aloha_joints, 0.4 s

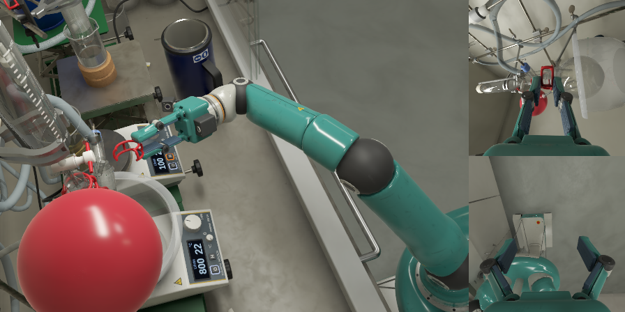R joints -12 28 71 -20 86 14, 523 -197 170, 0 0 -100, 0 -100 0, 96. L joints 29 21 73 -123 92 -6, 355 709 396, -40 88 26, -41 8 -91, 20. Torso joints 495. Camera -143 666 1026, 55 -12 -83, -31 -95 -6
[0.502, 0.370, 1.271, -2.144, 1.600, -0.113, 0.21, -0.210, 0.481, 1.244, -0.342, 1.498, 0.249, 1.00, 0.495]

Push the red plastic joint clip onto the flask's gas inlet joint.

[0.554, 0.393, 1.253, -2.191, 1.556, -0.135, 0.12, -0.210, 0.481, 1.243, -0.342, 1.498, 0.249, 1.00, 0.495]
